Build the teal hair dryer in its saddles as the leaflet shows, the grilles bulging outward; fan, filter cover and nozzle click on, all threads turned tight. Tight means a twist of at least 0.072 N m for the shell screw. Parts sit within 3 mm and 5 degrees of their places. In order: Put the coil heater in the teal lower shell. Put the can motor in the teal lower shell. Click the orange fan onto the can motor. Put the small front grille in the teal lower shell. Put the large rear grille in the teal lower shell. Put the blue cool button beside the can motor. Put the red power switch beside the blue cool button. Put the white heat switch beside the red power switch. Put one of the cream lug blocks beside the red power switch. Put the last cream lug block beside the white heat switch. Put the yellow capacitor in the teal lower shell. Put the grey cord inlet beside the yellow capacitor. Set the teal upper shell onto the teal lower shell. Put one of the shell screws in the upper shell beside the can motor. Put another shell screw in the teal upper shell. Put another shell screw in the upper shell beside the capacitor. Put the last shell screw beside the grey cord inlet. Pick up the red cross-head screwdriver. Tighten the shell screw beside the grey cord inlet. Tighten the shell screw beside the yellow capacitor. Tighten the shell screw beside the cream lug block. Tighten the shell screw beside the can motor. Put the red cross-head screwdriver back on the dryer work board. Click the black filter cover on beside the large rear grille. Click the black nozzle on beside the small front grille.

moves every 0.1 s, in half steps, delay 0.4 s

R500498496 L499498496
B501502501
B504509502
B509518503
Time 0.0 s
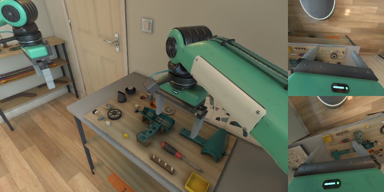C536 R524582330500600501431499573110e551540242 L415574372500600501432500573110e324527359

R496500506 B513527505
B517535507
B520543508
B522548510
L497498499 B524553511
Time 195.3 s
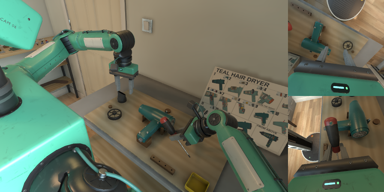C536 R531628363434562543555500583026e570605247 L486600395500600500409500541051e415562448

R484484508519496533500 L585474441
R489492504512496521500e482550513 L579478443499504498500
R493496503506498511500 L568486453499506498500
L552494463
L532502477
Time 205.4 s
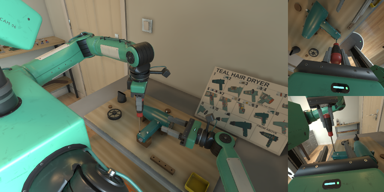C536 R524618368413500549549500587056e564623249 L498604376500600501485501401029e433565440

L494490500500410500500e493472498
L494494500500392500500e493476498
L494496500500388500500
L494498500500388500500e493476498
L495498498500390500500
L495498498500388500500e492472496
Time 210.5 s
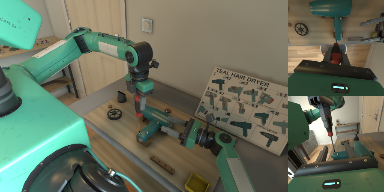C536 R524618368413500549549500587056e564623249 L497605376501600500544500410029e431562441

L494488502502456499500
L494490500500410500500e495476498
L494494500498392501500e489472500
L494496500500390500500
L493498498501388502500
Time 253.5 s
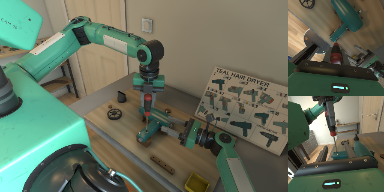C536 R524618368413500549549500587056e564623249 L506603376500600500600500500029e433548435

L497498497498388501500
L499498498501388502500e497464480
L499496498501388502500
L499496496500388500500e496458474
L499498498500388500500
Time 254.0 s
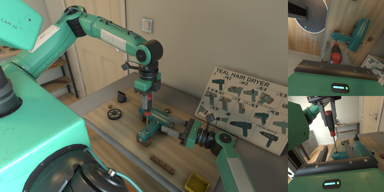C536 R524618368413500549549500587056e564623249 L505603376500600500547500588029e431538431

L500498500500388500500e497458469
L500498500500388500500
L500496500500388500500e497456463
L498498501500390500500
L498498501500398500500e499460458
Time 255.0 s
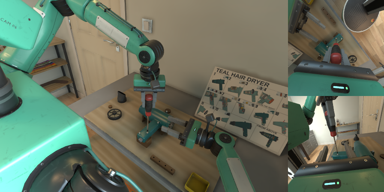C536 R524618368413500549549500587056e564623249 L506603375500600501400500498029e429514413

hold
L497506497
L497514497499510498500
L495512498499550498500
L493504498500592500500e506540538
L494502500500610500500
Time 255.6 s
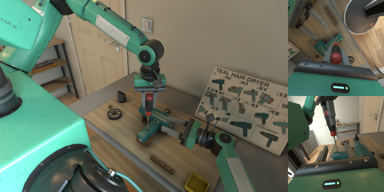C536 R524618368413500549549500587056e564623249 L507603375500600500400500494029e429513412

L494502500498612501500e506552545
L494502500498612501500
L493502498498612501500e507552536
L494502500498612501500
L494502500498612501500e509550529
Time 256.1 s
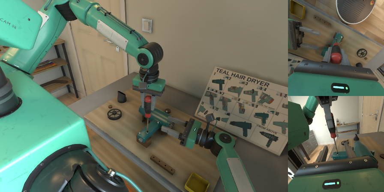C536 R524618368413500549549500587056e564623249 L506605375501600501413500550029e429520419

L494502500498614501500
L494502500498614501500e509548524
L496502500498612501500
L496502500498612501500e511544517
L496502501498612501500
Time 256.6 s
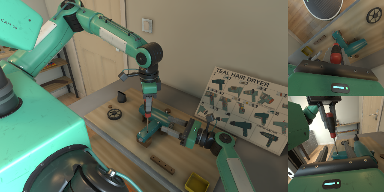C536 R524618368413500549549500587056e564623249 L506605375501600501502499600029e431532428

L496502501498612501500e509542514
L496502501499612503500
L497502499499612503500e512540508
L497502499499614503500
L496502500498614501500e509534507
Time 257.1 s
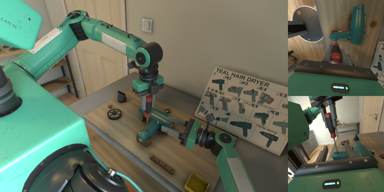C536 R524618368413500549549500587056e564623249 L506605376501600501589499545029e432543433

L496502500498612501500
L497502499500612500500
L497502499501612502500e513528500
L499502498499604503500
L497502499499566503500
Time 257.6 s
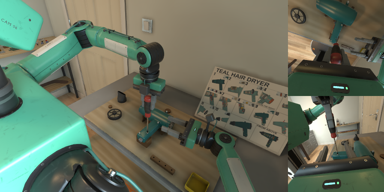C536 R524618368413500549549500587056e564623249 L506605376501600501582500443029e434552436

hold
L495502498500504500500
hold
L496502500
hold
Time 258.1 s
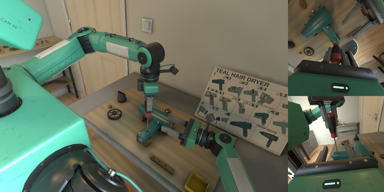C536 R524618368413500549549500587056e564623249 L507605376500600501505501400029e436559436

L498496501
L498490501499492503500
L496488501501452502500e499482496
L494490502500410500500e492472496
L494494500500392500500e490472497
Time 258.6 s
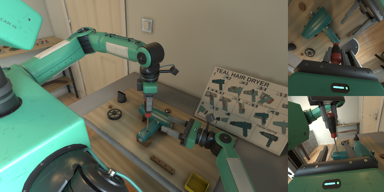C536 R524618368413500549549500587056e564623249 L507605376501600501503501400029e436559437

L494496500500388500500
L496498500501388502500e494474496
L496498500501388502500
L496498500500388500500e493470492
L493498498500388500500
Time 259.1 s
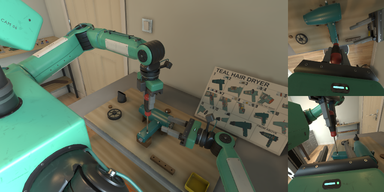C536 R524618368413500549549500587056e564623249 L506603376500600500557500418029e435554436

L493496498500388500500e492468490
L495498498500388500500
L497498497498388501500e496464484
L497498497498388501500
L497496497501388502500e496462482
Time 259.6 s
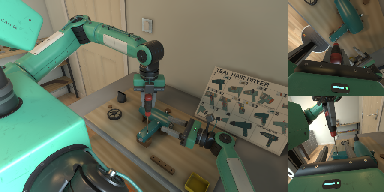C536 R524618368413500549549500587056e564623249 L506603376500600500599500511029e433546434

L497498497501390502500
L499496496500390500500e495460476
L499496498498388501500
L499496498500388500500e496458472
L499498498500388500500
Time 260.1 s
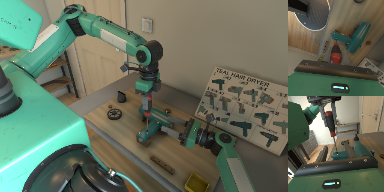C536 R524618368413500549549500587056e564623249 L505603376500600500537500593029e431535430

L499498498500388500500e497456463
L500498500500388500500
L500496500500388500500e499458458
L500496500500396500500
L499496503500436500500e500476472
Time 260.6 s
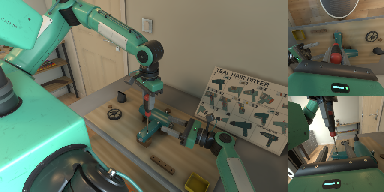C536 R524618368413500549549500587056e564623249 L506603375500600500436500577029e429524422

L498498501
hold
hold
hold
hold
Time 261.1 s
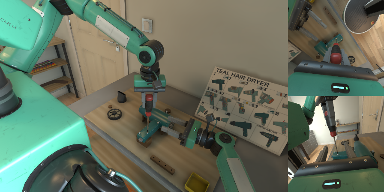C536 R524618368413500549549500587056e564623249 L507603375500600501400501495029e429513412

L496506500
L496512500500510500500
L496508500500550500500
L494502500500590500500e505542541
L494500500497608499500e504546545
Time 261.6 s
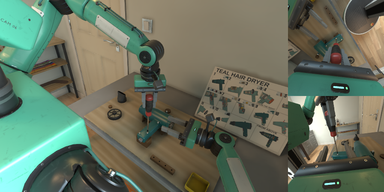C536 R524618368413500549549500587056e564623249 L507603375501600500400501494029e429513411

L493500498499612498500
L493500498500612500500e508550538
L494500500498610501500
L494500500498610501500e508550533
L494502500500612500500
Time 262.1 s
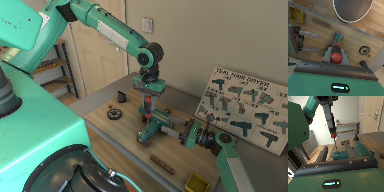C536 R524618368413500549549500587056e564623249 L506605375501600501426500568029e430522421

L494502500500612500500e509546524
L494502502499612503500
L494502502499612503500e510544520
L494502502501610502500
L496502501501610502500e509540514
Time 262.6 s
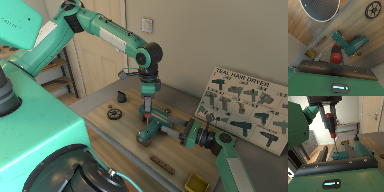C536 R524618368413500549549500587056e564623249 L506605375501600501514499599029e431532428

L497502503501612502500
L496502501501612502500e509538512
L496502501501612502500
L498502501501612502500e511532507
L498502501501610502500
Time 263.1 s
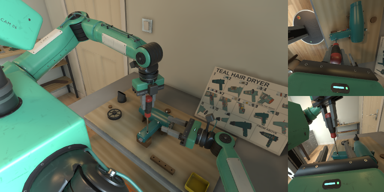C536 R524618368413500549549500587056e564623249 L506605376501600500594499535029e432543433

L498502501500610500500e511530502
L498502501500612500500
L499502498500612500500e513528500
L499500496502604499500
L497496497502564499500
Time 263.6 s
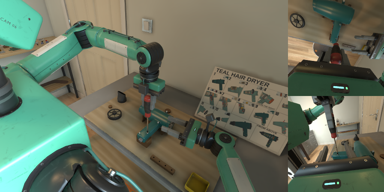C536 R524618368413500549549500587056e564623249 L506605377501600500576500435029e434552436

L497490499500514500500
L496488501501456502500e499482496
L494492500501410502500e496472495
L494494500500392500500e492472496
L494496500500388500500
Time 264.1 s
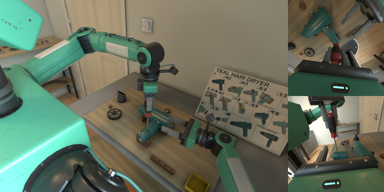C536 R524618368413500549549500587056e564623249 L507605376501600500504500400029e436559437

L494498500500388500500e493474494
L496498500500388500500
L495496498498388501500e495468491
L493496498499388503500
L495496498501388502500e497466486
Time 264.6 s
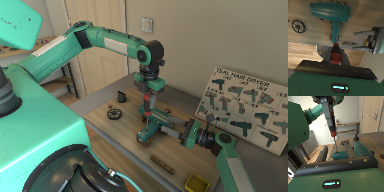C536 R524618368413500549549500587056e564623249 L506603377500600500580500440029e434552436

L497500497500388500500
L497498497500388500500e494466485
L495496498500388500500
L497496497500390500500e495462481
L499498496498390501500
